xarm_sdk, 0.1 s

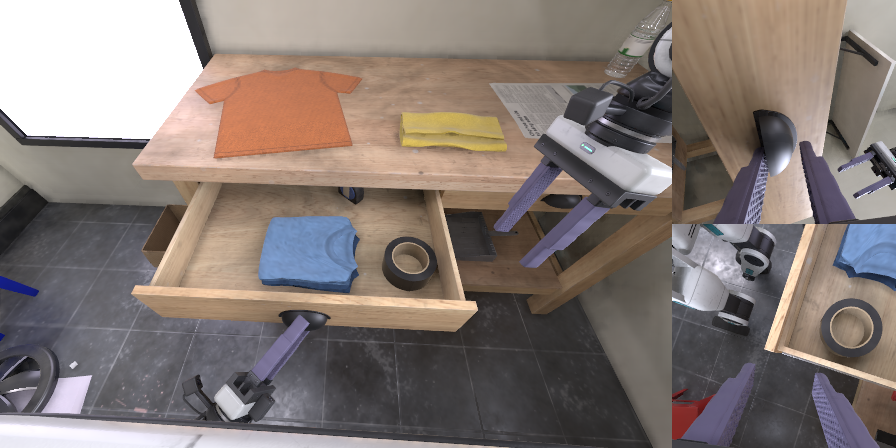R 401 -257 238, -18 22 -96, 97 17 -14, 61. L 319 77 48, 78 -59 19, -19 7 98, 34. Base. Head 3 52. Camera 145 3 588, 62 3 -79, 5 -100 0
right.set_servo_cartesian([401.5, -257.3, 237.9, -171.8, -13.9, 98.2])
right.set_gripper_position(406)
left.set_servo_cartesian([319.4, 76.6, 48.3, 78.9, -3.5, 53.6])
left.set_gripper_position(225)
base.move(0.0, 0.0, 0.0)
head.move(3.0, 51.9)

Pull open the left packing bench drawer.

right.set_servo_cartesian([401.3, -257.0, 238.2, -171.8, -13.9, 98.2])
left.set_servo_cartesian([307.7, 78.0, 48.2, 78.4, -2.2, 53.4])
left.set_gripper_position(0)
base.move(0.1, 0.0, 0.0)
